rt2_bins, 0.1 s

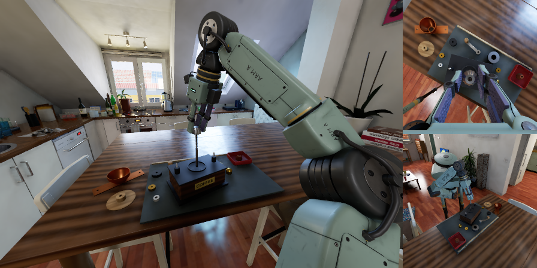R 655 133 235, 21 28 -94, 85 -53 3, 32. Base. Head 13 19. Camera 247 21 353, 92 21 -32, 22 -97 0

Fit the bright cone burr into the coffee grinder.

0 128 128 127 128 128 128 209 128 128 128 128 128
